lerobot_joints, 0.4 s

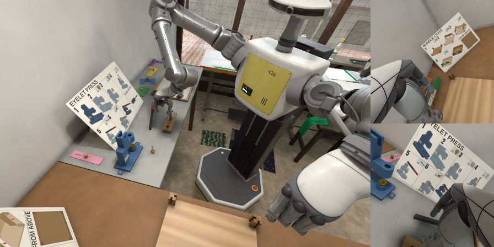R joints 108 57 -113 125 -111 82 -42, 498 -223 150, 0 0 -100, 69 -73 0, 22, tips 14 24 134, 16 78 135, 7 46 80, -11 44 71. L joints 45 86 -11 127 82 -91 50, 547 392 388, 0 0 -100, -100 0 0, 22, tips 14 -24 134, 16 -78 135, 7 -47 80, -11 -43 72. Torso joints 697. Base. Camera 786 388 712, -42 -59 -69, -85 52 7
{"right_j1.pos": 108.3, "right_j2.pos": 56.9, "right_j3.pos": -112.5, "right_j4.pos": 125.4, "right_j5.pos": -110.7, "right_j6.pos": 82.2, "right_j7.pos": -41.7, "right_grip.pos": 21, "right_thumb_x.pos": 14.2, "right_thumb_y.pos": 24.0, "right_thumb_z.pos": 134.2, "right_index_x.pos": 16.2, "right_index_y.pos": 78.2, "right_index_z.pos": 135.3, "right_middle_x.pos": 6.7, "right_middle_y.pos": 46.5, "right_middle_z.pos": 79.9, "right_ring_x.pos": -10.8, "right_ring_y.pos": 43.7, "right_ring_z.pos": 71.0, "left_j1.pos": 45.1, "left_j2.pos": 86.2, "left_j3.pos": -10.6, "left_j4.pos": 127.2, "left_j5.pos": 81.9, "left_j6.pos": -91.2, "left_j7.pos": 50.4, "left_grip.pos": 21, "left_thumb_x.pos": 14.2, "left_thumb_y.pos": -23.9, "left_thumb_z.pos": 134.2, "left_index_x.pos": 16.1, "left_index_y.pos": -77.6, "left_index_z.pos": 135.1, "left_middle_x.pos": 6.9, "left_middle_y.pos": -46.5, "left_middle_z.pos": 79.9, "left_ring_x.pos": -10.7, "left_ring_y.pos": -43.4, "left_ring_z.pos": 71.5, "t1.pos": 696.5, "forward.pos": 0.0, "left.pos": 0.0, "turn_left.pos": 0.0}

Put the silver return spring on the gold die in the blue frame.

{"right_j1.pos": 108.4, "right_j2.pos": 57.1, "right_j3.pos": -112.5, "right_j4.pos": 125.9, "right_j5.pos": -110.8, "right_j6.pos": 82.3, "right_j7.pos": -41.3, "right_grip.pos": 22, "right_thumb_x.pos": 14.1, "right_thumb_y.pos": 23.2, "right_thumb_z.pos": 134.2, "right_index_x.pos": 16.1, "right_index_y.pos": 77.7, "right_index_z.pos": 135.3, "right_middle_x.pos": 6.6, "right_middle_y.pos": 46.7, "right_middle_z.pos": 80.2, "right_ring_x.pos": -10.8, "right_ring_y.pos": 43.8, "right_ring_z.pos": 71.0, "left_j1.pos": 45.0, "left_j2.pos": 86.5, "left_j3.pos": -10.2, "left_j4.pos": 127.6, "left_j5.pos": 82.1, "left_j6.pos": -91.2, "left_j7.pos": 50.6, "left_grip.pos": 22, "left_thumb_x.pos": 14.4, "left_thumb_y.pos": -23.7, "left_thumb_z.pos": 134.7, "left_index_x.pos": 15.5, "left_index_y.pos": -77.4, "left_index_z.pos": 135.4, "left_middle_x.pos": 6.8, "left_middle_y.pos": -46.7, "left_middle_z.pos": 79.6, "left_ring_x.pos": -10.7, "left_ring_y.pos": -43.4, "left_ring_z.pos": 71.6, "t1.pos": 696.5, "forward.pos": -13.8, "left.pos": 3.3, "turn_left.pos": -4.1}
